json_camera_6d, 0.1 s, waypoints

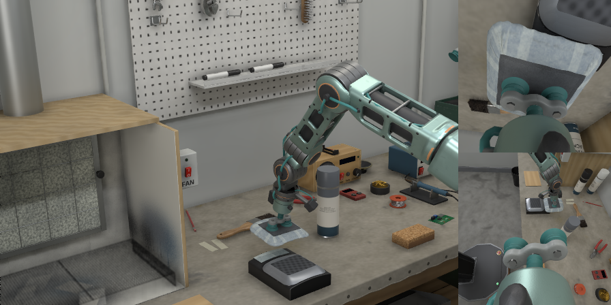R 597 -236 1701, -72 69 -11, -58 -50 65, 40. L 134 203 1796, -12 86 50, -84 18 -52, 0. Camera 848, -4 -95 -31
{"right": {"position": [0.597, -0.236, 1.701], "rotation": [-0.395, -0.524, -0.754, -0.577, -0.498, 0.648], "gripper": 0.040}, "left": {"position": [0.134, 0.203, 1.796], "rotation": [0.533, 0.484, -0.694, -0.837, 0.181, -0.517], "gripper": 0.000}}

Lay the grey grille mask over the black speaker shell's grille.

{"right": {"position": [0.596, -0.236, 1.702], "rotation": [-0.396, -0.524, -0.754, -0.576, -0.497, 0.649], "gripper": 0.040}, "left": {"position": [0.140, 0.213, 1.766], "rotation": [0.542, 0.428, -0.723, -0.836, 0.190, -0.514], "gripper": 0.000}}
